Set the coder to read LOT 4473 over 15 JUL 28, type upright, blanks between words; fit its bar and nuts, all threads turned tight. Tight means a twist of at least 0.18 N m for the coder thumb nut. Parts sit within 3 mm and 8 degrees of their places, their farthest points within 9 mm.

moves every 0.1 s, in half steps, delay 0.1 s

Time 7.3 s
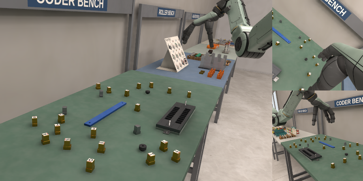C518 R582536580500600500406500535115t519487648i527625649m505626650r484626645e615526502

hold
E499489
E497465
E495436
E494417
E495420
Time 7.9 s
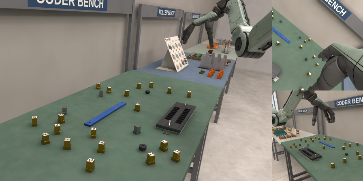C518 R582536580500600500406500535115t519487648i527625649m505626650r484626645e615526502

E497445
hold
hold
hold
hold
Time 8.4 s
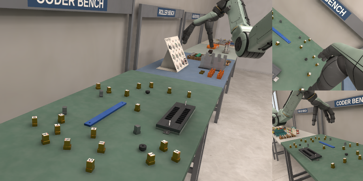C518 R582536580500600500406500535115t519487648i527625649m505626650r484626645e615526502

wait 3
Ri499500500m500494500r500499500
Ri496500500m500466495r500479501
Ri494500500m501437471r500444487
Ri494500499m502440450r502427452
Rm503466449r503450440
Rm502489469r502481455
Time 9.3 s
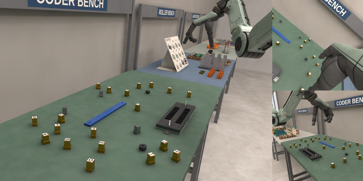C518 R582536580500600500406500535087t519487648i521624649m506563621r484567629e615526502

Rr501499480
Rr500500492
R499500499t500501500i499500500m500500499
R489508491t500504501i499497500r500500498
R477520483500502500500t500508501i500494500
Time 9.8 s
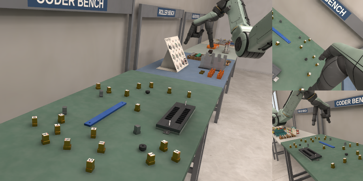C518 R582536580500600500406500535079t520487648i520620650m508552590r486549581e615526502

R469528477t500510501i500491500
R465530473501502501500t500511500i500490499
R460532471t500510500i500490500
R458536471500502500500t500510500i500490500
R455540468499502501500t500510500i500490500
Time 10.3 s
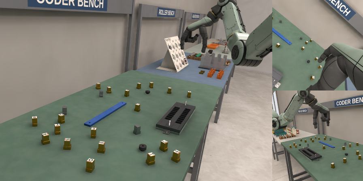C518 R574544574499600501407499536058t520502649i519606650m508552590r486549580e611534496

R452542465500502503500t500511500i500489500
R452540465501502501500t500511500i500489500
R452540465500504500500t500510500i500489500
R452540465t500510500i501489500
R454540466500502503500t500510500i500494500
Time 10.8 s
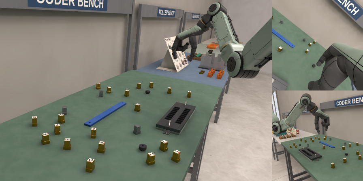C518 R561555564499600501408499539033t520518649i520589650m508552590r486549580e605544486

R454542466500504503500t500510500i501494500
R452542465t500501499i500496499
R452540465501502501500t501512497i502483496m500500498r500500498
R454540466t500501500i500499500m499500500r500499500
R452542465501502501500t500502501m500500501
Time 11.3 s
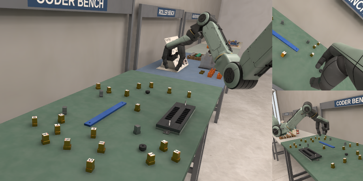C518 R547566555497600501409497541016t520530648i521576649m508552589r486549580e600552475

R452540465501504501500i499504501m500500501r500500501
R452540465t501512497i502489497m500500497r500501498
R454540466501502501500t500501500i500502500m500500499r500501500
R454542466500504503500i499505501m500500501
R452540465
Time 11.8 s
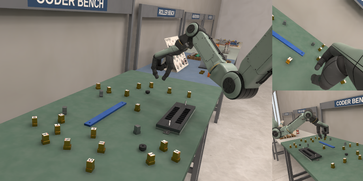C518 R533579545496600502410496544008t520536648i522574649m508552588r486549579e596559463

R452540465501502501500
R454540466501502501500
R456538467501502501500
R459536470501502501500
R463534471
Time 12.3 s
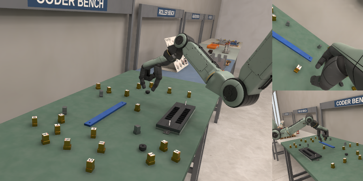C518 R520590535496600502411495546014t520533649i521579650m508552590r486549580e594562454

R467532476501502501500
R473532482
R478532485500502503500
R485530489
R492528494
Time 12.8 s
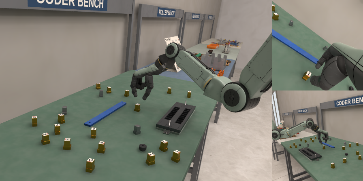C518 R512598530495600503412494547014t520533649i521579650m508552590r486549580e593563451

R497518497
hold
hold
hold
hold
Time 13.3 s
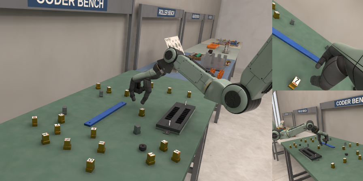C518 R511602529494600503412494547014t520533649i521579650m508552590r486549580e593564449

R512500468500506500500
R521500440499510499500
R525500435500510497500
R520498444501510499500
R512500468
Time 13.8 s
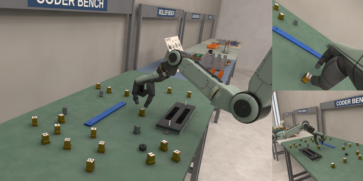C518 R516602518495600503416494553014t520533649i521579650m508552590r486549580e598568441

hold
hold
R500500500
hold
R501510499t500504500i500498500
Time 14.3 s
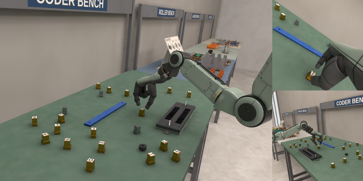C518 R517602515495600503416494555014t520533649i521579650m508552590r486549580e600569437

R500528500499502501500t500506500i500496500
R499534501
R500526500t500504500i501496500
R501516499t500499500i500501500
R501508499t500504499i500497499m500500499r500500499
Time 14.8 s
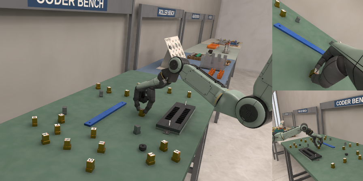C518 R517609515495600503417494555006t520538649i521575650m508552590r486549580e601569436

R500502500t500510497i501490497m500500496r500500496
Rt501516495i502484495
Rm500500496r500500496
R500496500m500500496r500500497
R500484500t502514496m500500496r500500497
